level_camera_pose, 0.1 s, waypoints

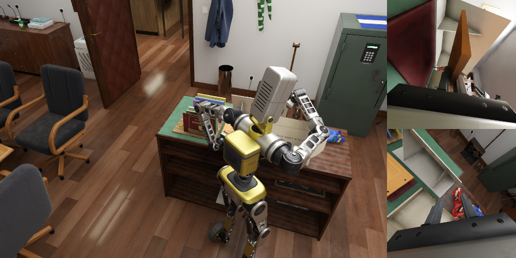R 621 1039 1530, 6 77 64, 73 -47 50, 42. L 260 1289 1537, 74 0 68, 0 -100 0, 10. Base. Camera 2170, -2 63 78, 100 2 0
R655760633506577564573453550042 L565822634574500568500400500010 B500500500

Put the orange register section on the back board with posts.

R655760632 L565823634574501568501400500000
